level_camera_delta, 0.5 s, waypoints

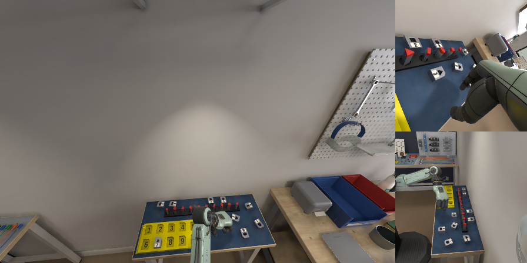R 127 850 337, 5 98 -18, 86 5 51, 30, tips 20 22 148, 20 90 150, 8 53 89, -14 49 79. Base. Head -5 31. Camera 921, 0 52 85, 100 0 0

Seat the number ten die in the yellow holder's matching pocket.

R650520507502549495499t500500500i500500500m500500500r500500499 B500500500
